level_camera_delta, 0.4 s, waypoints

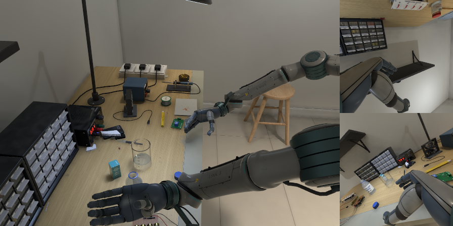R 108 675 864, -33 32 -89, -94 0 35, 80, tips 15 0 122, 21 94 122, 4 95 123, -12 96 120, -28 95 102. L -104 454 326, -31 -74 -59, 91 -41 3, 81, tips 15 0 122, 21 -95 121, 4 -96 123, -12 -96 120, -28 -96 102. Camera 760, 0 57 82, 100 0 0

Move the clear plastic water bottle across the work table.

R500500500500500500501t500500500m500500500r500500500l500500500 L493501510449510498501t500500500i500500500m500500500l500500500
